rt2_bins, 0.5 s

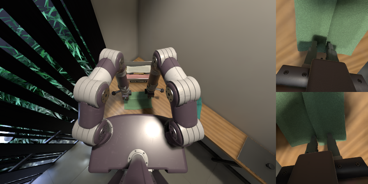R 385 -98 834, 0 1 -100, 100 4 0, 27. L 368 99 833, 0 0 -100, -100 -4 0, 26. Base. Head 0 63. Camera 6 0 1657, 45 0 -89, 0 -100 0

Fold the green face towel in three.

0 123 128 145 127 127 128 175 126 128 146 128 128 128 177 128 128 128 128 128
